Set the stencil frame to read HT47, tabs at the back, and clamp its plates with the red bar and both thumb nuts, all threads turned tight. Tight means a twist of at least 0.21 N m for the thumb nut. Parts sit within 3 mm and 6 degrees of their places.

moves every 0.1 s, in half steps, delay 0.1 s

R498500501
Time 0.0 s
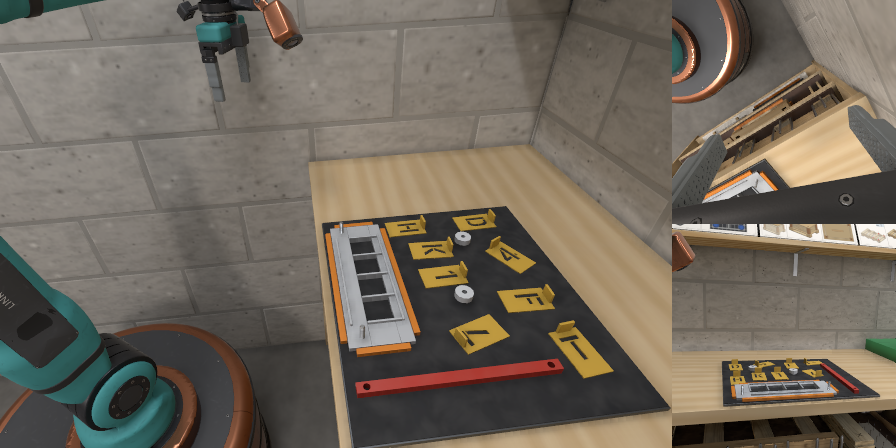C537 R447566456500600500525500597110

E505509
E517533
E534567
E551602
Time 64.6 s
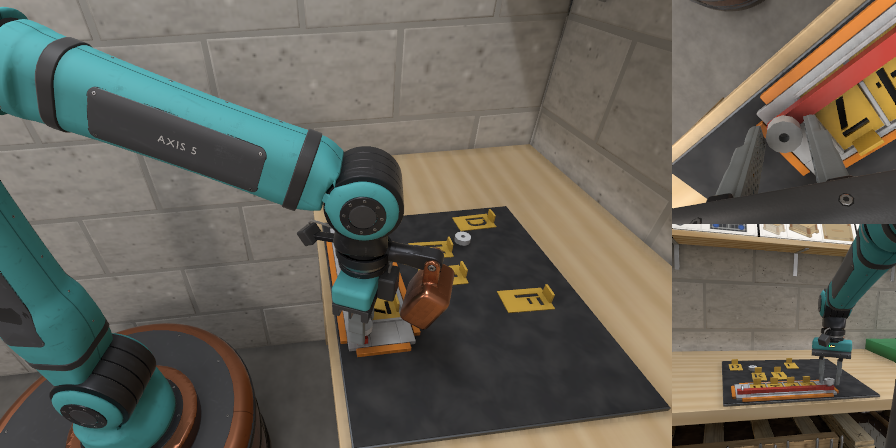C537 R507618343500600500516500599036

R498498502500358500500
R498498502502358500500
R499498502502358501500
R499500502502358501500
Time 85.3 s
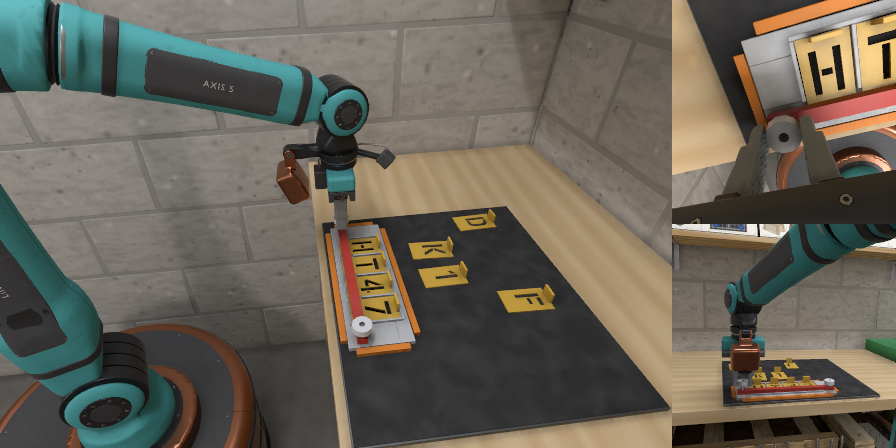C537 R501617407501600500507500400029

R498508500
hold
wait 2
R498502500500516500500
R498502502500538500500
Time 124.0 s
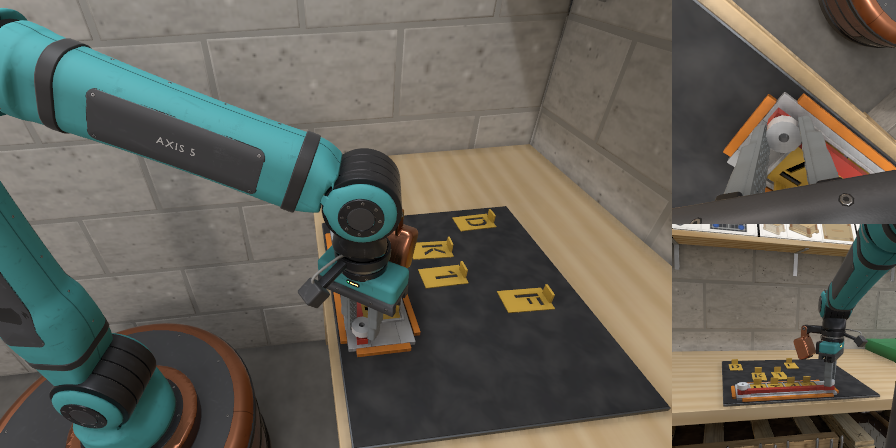C537 R507618343500600500429500570027

R497500503500644500500
R496500503500644500500
R498500501500644500500
R498500502500644500500
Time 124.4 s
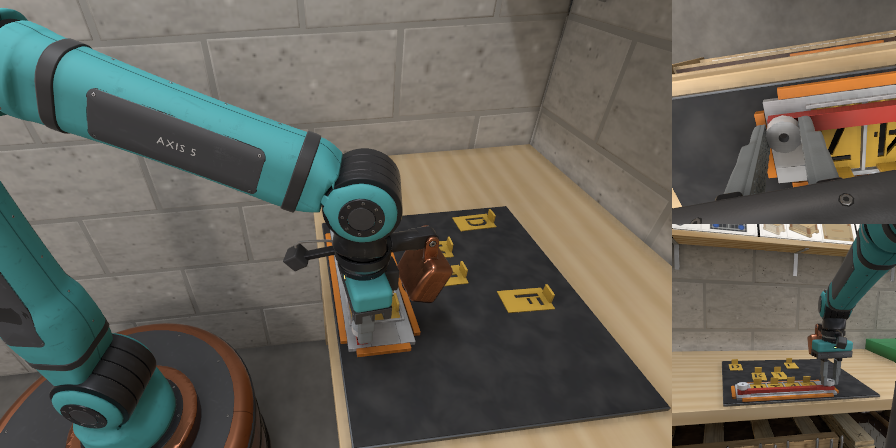C537 R507619343500600500502500600027

R496500502500644500500
R497500503500644500500
R497500502500644500500
R497500503500644500500
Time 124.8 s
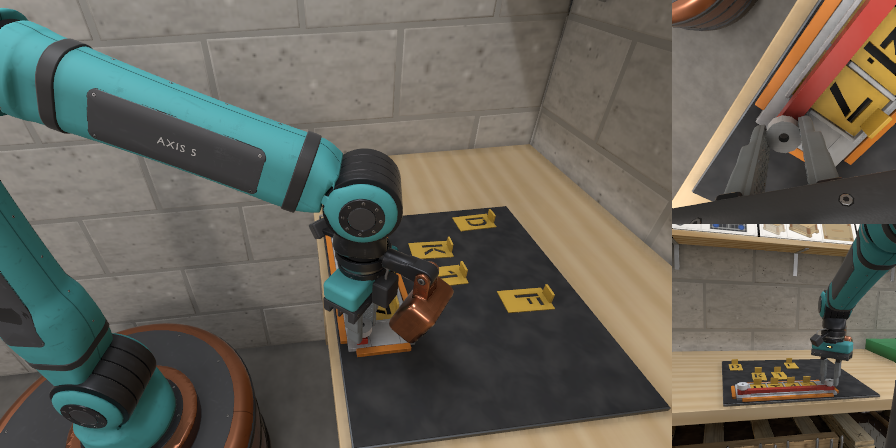C537 R507619343500600500574500567027

R498500503500644500500
R497500503500632500500
R497500503500612500500
R498500502500578500500
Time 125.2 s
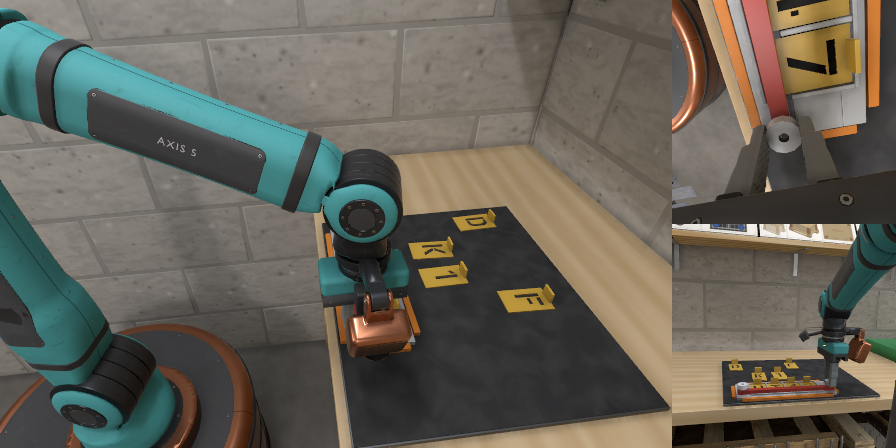C537 R507619343500600500600500495027

R498500502500546500500
hold
hold
hold
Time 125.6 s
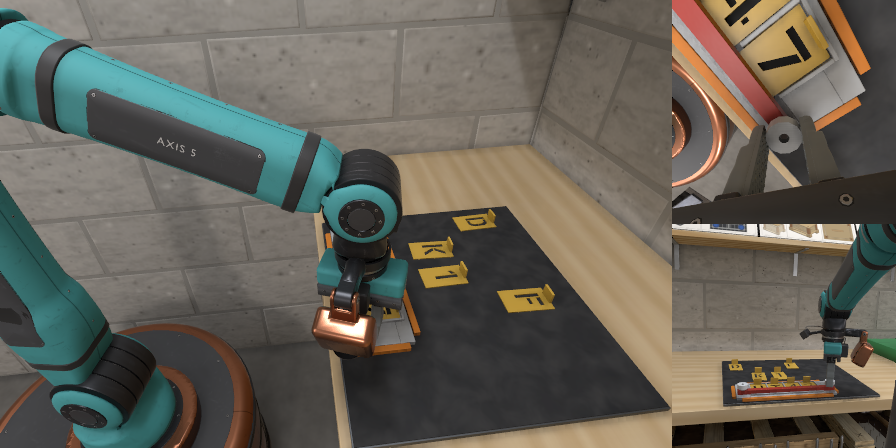C537 R507619343500600500595500470029

R497500503500502500511
hold
hold
hold
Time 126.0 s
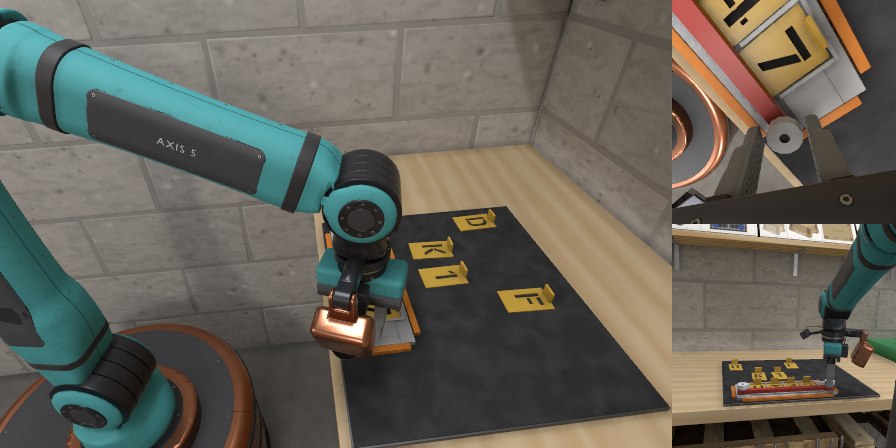C537 R507619343500600500595500470040

hold
R500492500
R500486500
R497468505498492501500
R494448515494480502500
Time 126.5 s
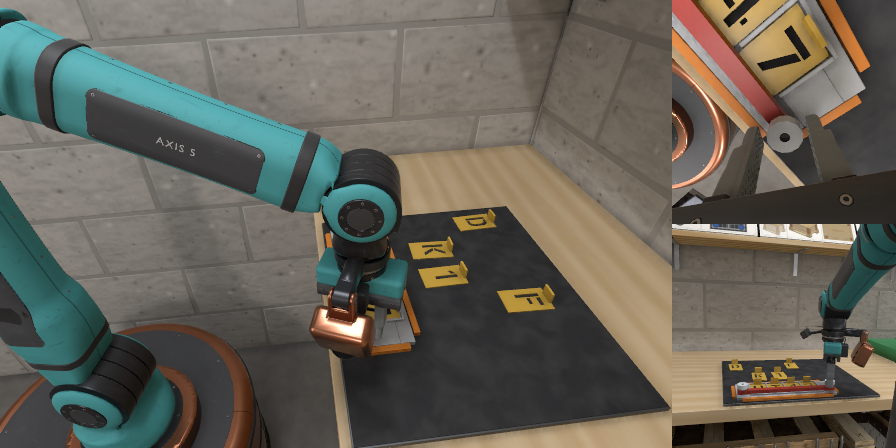C537 R507618343500600500595500469040

R491426530486456502500
R487412548478428502540
R483406563469400499500
R482402576465382494500
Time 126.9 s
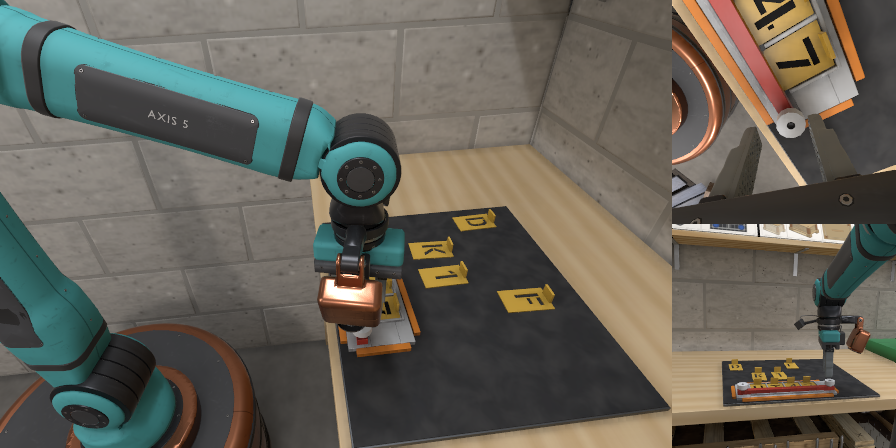C537 R505606348500600492600500496065

R483412585468370489500
R485426591476366487500
R483448591485370489500
R484468588493380493500
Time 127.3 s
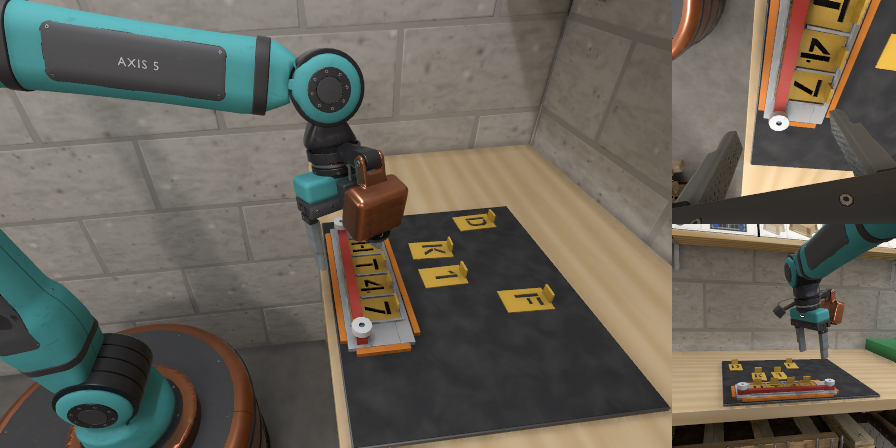C537 R503592361517597480577500564080

R486484574497402494500
R489496554500430497500
R492500533502458499500
hold
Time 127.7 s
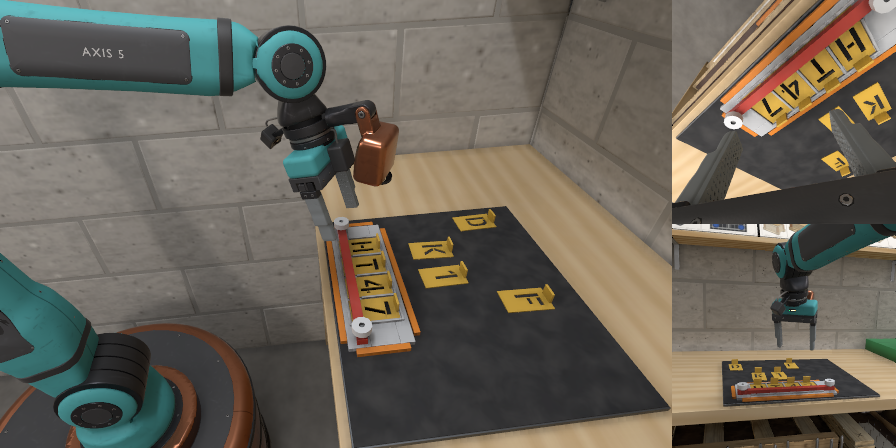C537 R500589373528596490533501594080

R499500509
hold
hold
hold
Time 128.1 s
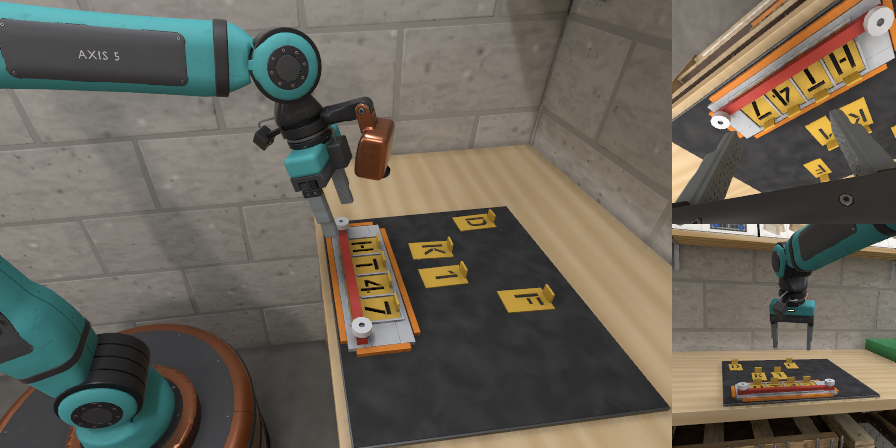C537 R500590374528596492528500596080

hold
hold
hold
R499500502
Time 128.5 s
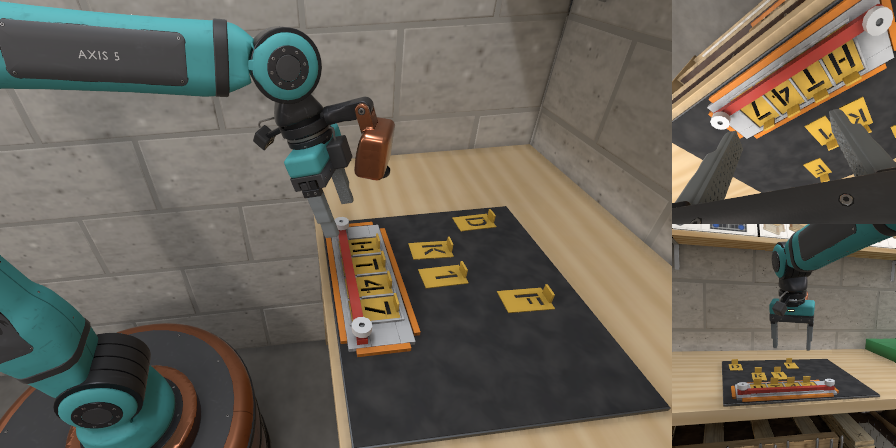C537 R500590374528596492528500596080

hold
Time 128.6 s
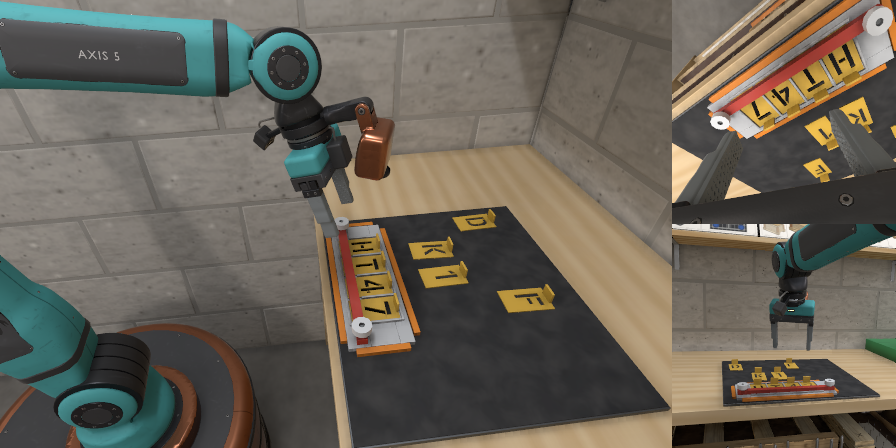C537 R500590374528596492528500596080

hold
hold
hold
hold
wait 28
done
